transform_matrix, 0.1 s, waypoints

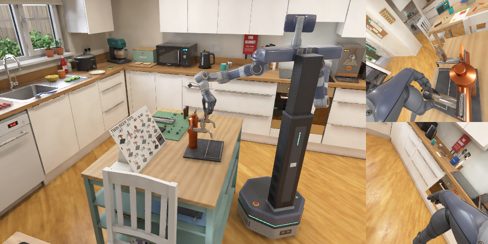R 330 -404 256, 0 0 -100, 100 0 0, 96, tips 15 -12 123, 21 106 124, 4 106 125, -13 107 122, -28 104 102. L 1 595 249, -1 2 -100, 96 29 0, 26, tips 15 -24 124, 23 -65 125, 7 -64 125, -10 -43 56, -22 -42 51. Base. Camera -1458 1059 877, 89 -18 -42, -20 -98 0
right matrix: 0.000 1.000 -0.002 0.330 1.000 0.000 0.000 -0.404 0.000 -0.002 -1.000 0.256; gripper: 0.096; thumb: 0.015 -0.012 0.123; index: 0.021 0.106 0.124; middle: 0.004 0.106 0.125; ring: -0.013 0.107 0.122; little: -0.028 0.104 0.102
left matrix: -0.286 0.958 -0.009 0.001 0.958 0.286 0.019 0.595 0.021 -0.003 -1.000 0.249; gripper: 0.026; thumb: 0.015 -0.024 0.124; index: 0.023 -0.065 0.125; middle: 0.007 -0.064 0.125; ring: -0.010 -0.043 0.056; little: -0.022 -0.042 0.051
base: 0.000 0.000 0.000

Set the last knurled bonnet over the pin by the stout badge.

right matrix: 0.000 1.000 -0.001 0.330 1.000 0.000 0.001 -0.404 0.001 -0.001 -1.000 0.256
left matrix: -0.047 0.999 -0.008 0.000 0.999 0.048 0.020 0.595 0.021 -0.007 -1.000 0.248; gripper: 0.011; thumb: 0.017 -0.044 0.118; index: 0.022 -0.053 0.121; middle: 0.007 -0.057 0.122; ring: -0.011 -0.042 0.056; little: -0.021 -0.041 0.052
